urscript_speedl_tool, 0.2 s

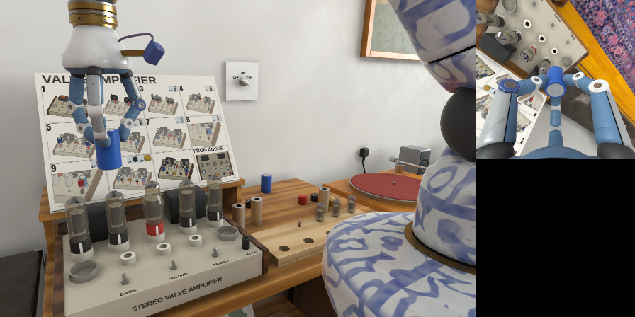R -196 80 445, 0 100 0, -72 1 -69, 28, tips 0 -22 145, 19 11 146, -19 11 146. Base. Camera 1151, 0 25 97, 100 -1 0

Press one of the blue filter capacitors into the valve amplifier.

speedl(in_tool([-0.008, 0.167, 0.043, 0.01, -0.01, -0.07]), a=5)
rq_move(232)
set_thumb([0.000, 0.000, 0.000])
set_index([0.000, 0.000, 0.000])
set_middle([0.000, 0.000, 0.000])
set_base([0.000, 0.000, 0.00])
